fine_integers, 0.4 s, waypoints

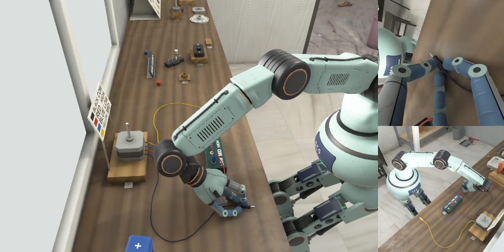R 412 259 15, -73 11 -67, 66 -11 -74, 13, tips 0 -16 146, 14 4 146, -13 4 146. Base. Camera 595 759 723, -7 -77 -64, -100 9 0
41242,25926,1491,-18371,-15697,6996,1333,0,-1590,14649,1352,424,14557,-1324,434,14555,0,0,0

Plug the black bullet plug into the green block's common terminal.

41230,25928,1141,-18441,-15733,6965,260,0,-1599,14652,-510,-150,13479,558,-147,13468,-1,13,-6
